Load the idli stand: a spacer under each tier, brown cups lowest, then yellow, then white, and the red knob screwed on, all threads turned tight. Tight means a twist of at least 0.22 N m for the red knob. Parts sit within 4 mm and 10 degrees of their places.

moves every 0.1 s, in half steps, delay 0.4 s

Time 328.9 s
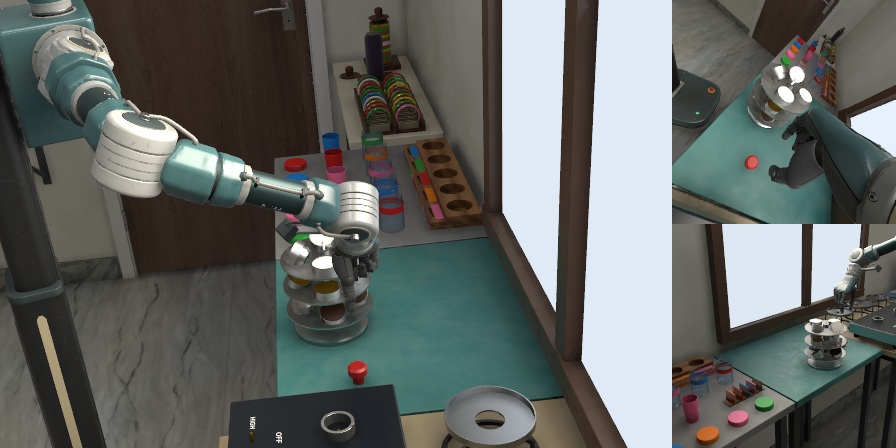C527 R488691559499600498493502600029t515516624i515578625m506543574r490540566l479539560e423607521

hold
hold
hold
hold
hold
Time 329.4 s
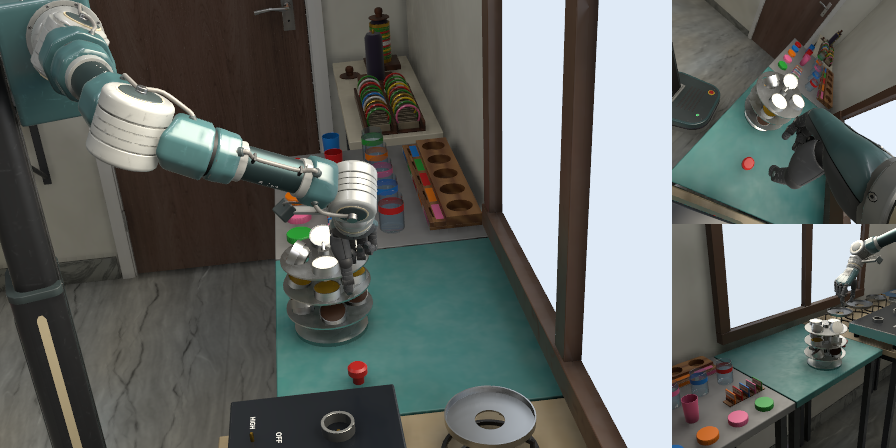C527 R488684559499600498493502600029t515516624i515578625m506543574r490540566l479539560e423598521

B495500500
B484500500
B468500500
B455500500
B449500499
B452500499
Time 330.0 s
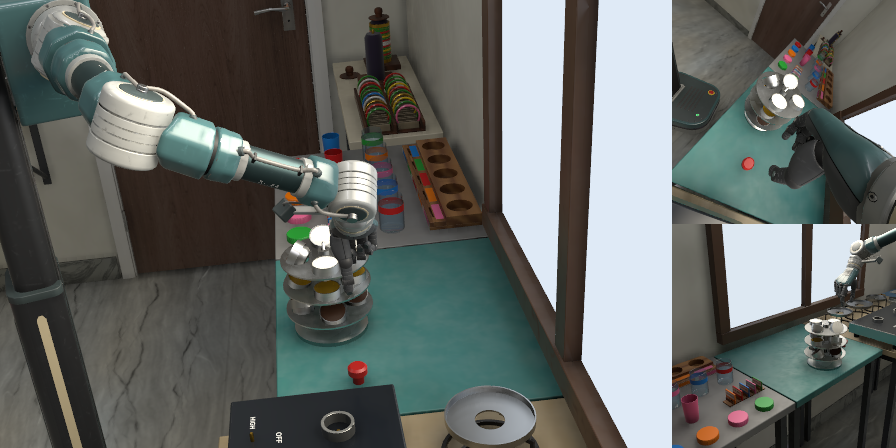C527 R488684559499600498493502600029t515516624i515578625m506543574r490540566l479539560e423598521

B463500499
B480500501
hold
hold
hold
